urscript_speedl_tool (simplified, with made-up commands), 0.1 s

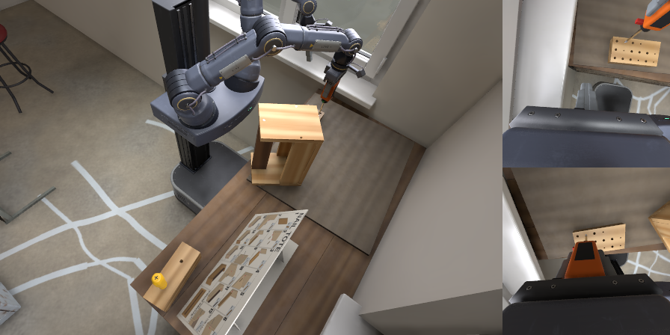R 395 765 880, 0 100 0, -61 0 -79, 42. L 334 757 1080, 28 94 -19, -54 -1 -84, 0. Base. Camera 970, 8 84 53, 100 -9 0

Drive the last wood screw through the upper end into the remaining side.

right: speedl(in_tool([0.000, 0.000, 0.000, 0.00, 0.00, 0.00]), a=5)
right: rq_move(181)
left: speedl(in_tool([0.000, 0.000, 0.000, 0.00, 0.00, 0.00]), a=5)
left: rq_move(255)
set_base([0.000, 0.000, 0.00])
